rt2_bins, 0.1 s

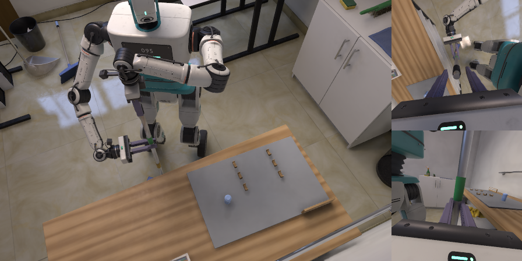R 362 9 52, -35 94 0, 94 35 -1, 21. L 367 0 371, -1 -2 -100, -96 -29 1, 56. Base. Camera 985 326 1309, -49 -8 -87, -12 99 -3

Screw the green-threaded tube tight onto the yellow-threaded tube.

0 128 128 128 128 128 128 255 129 130 144 128 128 136 144 128 128 128
